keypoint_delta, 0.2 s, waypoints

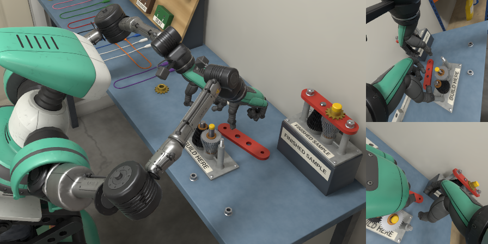R 168 853 947, -1 100 -1, 83 1 56, 57, tips 15 11 124, 24 83 126, 6 83 126, -10 40 66, -21 39 60. L 65 857 991, 3 100 -2, -97 4 26, 24, tips 16 -20 107, 17 -74 108, 6 -44 75, -10 -41 66, -21 -39 60. Base. Camera 1001, 0 67 74, 100 -1 0

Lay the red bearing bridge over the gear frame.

R516576557503501493500499512t500499500i500500500m500500500r500500499l500500499 L456504590494501499505501506t501501501i500499500m500500500r500500500l500500500 B500500500
